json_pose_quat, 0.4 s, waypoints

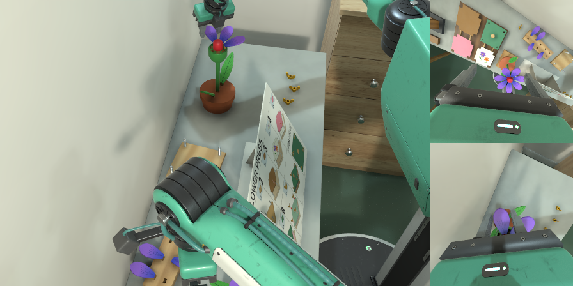R 478 -621 258, 9 -31 -95, -96 -29 1, 42. L 600 241 463, 0 0 -100, 0 -100 0, 110. Base. Camera 614 553 1143, -8 -63 -77, -99 13 0
{"right": {"position": [0.478, -0.621, 0.258], "rotation": [0.102, 0.792, -0.588, 0.130], "gripper": 0.042}, "left": {"position": [0.600, 0.241, 0.463], "rotation": [0.001, -1.000, 0.000, 0.001], "gripper": 0.110}, "base": [0.000, 0.000, 0.000]}

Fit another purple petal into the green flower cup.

{"right": {"position": [0.490, -0.590, 0.290], "rotation": [0.099, 0.803, -0.573, 0.131]}, "left": {"rotation": [0.000, -1.000, 0.000, 0.001]}}
